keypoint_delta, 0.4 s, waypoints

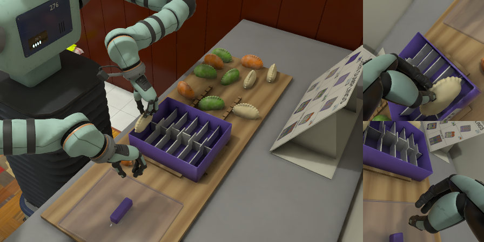R -123 715 576, 0 100 0, 94 0 33, 15, tips 13 26 105, 18 53 106, 3 53 105. L -99 703 785, -12 99 8, -83 -14 54, 1, tips 13 -32 105, 18 -46 106, 3 -45 105. Base. Camera 842, 1 68 73, 100 -1 0

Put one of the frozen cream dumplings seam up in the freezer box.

R500500501496500498505500501t500499501i500500500m500500500 L499525500505500498498499503t501496498i500502499m500501499 B501500499
